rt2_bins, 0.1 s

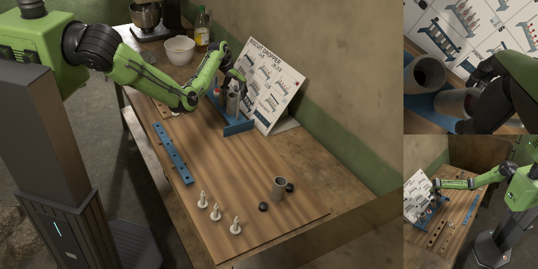R 517 -450 153, -35 1 -94, 59 -77 -23, 53, tips 15 14 124, 24 82 125, 6 81 126, -10 41 65. Base. Camera -622 -697 969, 71 24 -66, 32 -95 0

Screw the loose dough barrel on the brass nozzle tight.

0 128 128 128 119 137 168 143 128 131 128 128 126 128 128 126 128 128 128 129 128 128 128
